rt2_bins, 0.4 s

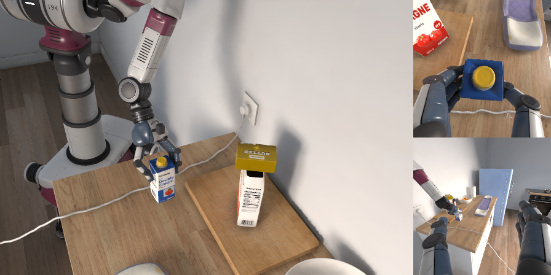R 439 21 1335, 44 89 -7, 89 -44 10, 126, tips 0 -75 145, 23 74 147, 0 74 147, -23 74 147. L 442 570 1035, 41 50 -77, 78 -63 0, 48, tips 0 33 144, 23 -32 147, 0 -33 147, -23 -33 147. Camera 1122 906 1812, -72 -23 -65, -34 94 5

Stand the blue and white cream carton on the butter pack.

0 128 128 128 128 128 128 0 128 128 128 128 128 128 128 128 128 128 128 128 122 157 196 127 128 167 187 128 128 128 128 128 128 128 128 128 128 128 128
